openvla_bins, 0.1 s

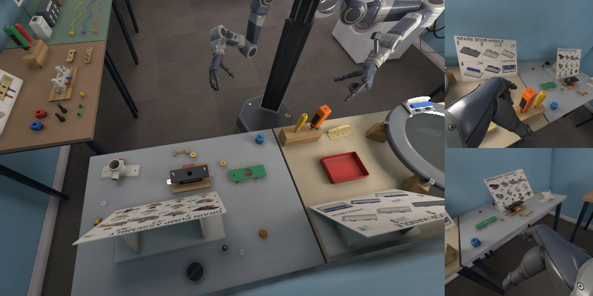R 17 -338 1020, 52 78 36, -68 63 -39, 96, tips 15 -12 123, 21 106 124, 4 106 125, -13 107 122, -28 104 102. L 508 -249 848, -75 39 54, -9 -86 50, 72, tips 15 12 123, 15 -106 124, 6 -43 75, -10 -40 66, -21 -39 60. Base. Camera 863, 3 -50 -86

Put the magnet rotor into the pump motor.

128 128 128 128 128 128 255 128 128 128 128 128 128 128 128 128 128 128 128 128 128 128 128 128 128 128 128 128 189 128 128 128 128 128 128 128 128 128 128 128 128 128 128 128 134 120 130
